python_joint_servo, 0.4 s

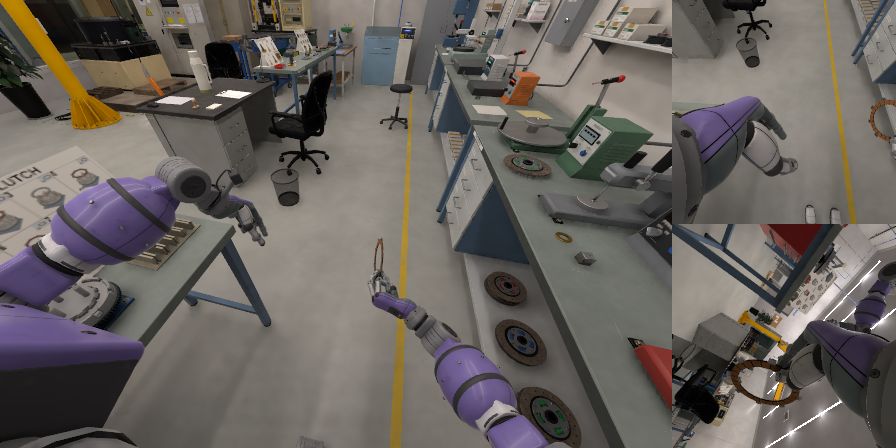R joints 21 14 -34 54 -29 48 -45, 477 -19 851, 95 32 3, -33 94 7, 0, tips 15 40 124, 22 52 126, 7 52 125, -10 43 56. L joints 26 61 -18 108 65 -76 59, 415 296 1010, -17 -49 -85, -85 -36 38, 22, tips 15 -21 125, 15 -72 125, 6 -44 74, -10 -40 66. Torso joints 539. Base. Head 14 45. Camera 84 19 1437, 69 17 -70, 24 -97 0
right.servo_j([0.373, 0.249, -0.601, 0.946, -0.504, 0.838, -0.792])
right.gripper.move(0.000)
right.move_thumb(0.015, 0.040, 0.124)
right.move_index(0.022, 0.052, 0.126)
right.move_middle(0.007, 0.052, 0.125)
right.move_ring(-0.010, 0.043, 0.056)
left.servo_j([0.453, 1.072, -0.318, 1.886, 1.133, -1.319, 1.036])
left.gripper.move(0.022)
left.move_thumb(0.015, -0.021, 0.125)
left.move_index(0.015, -0.072, 0.125)
left.move_middle(0.006, -0.044, 0.074)
left.move_ring(-0.010, -0.040, 0.066)
torso.move(0.539)
base.move(0.000, 0.000, 0.000)
head.move(0.240, 0.779)

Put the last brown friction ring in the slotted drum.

right.servo_j([0.372, 0.249, -0.600, 0.947, -0.504, 0.837, -0.793])
right.move_thumb(0.019, 0.071, 0.108)
right.move_index(0.019, 0.033, 0.118)
right.move_middle(0.005, 0.038, 0.117)
left.servo_j([0.304, 1.268, -0.228, 1.979, 1.148, -1.172, 0.807])
left.move_thumb(0.015, -0.021, 0.124)
left.move_index(0.014, -0.072, 0.125)
left.move_ring(-0.010, -0.041, 0.066)
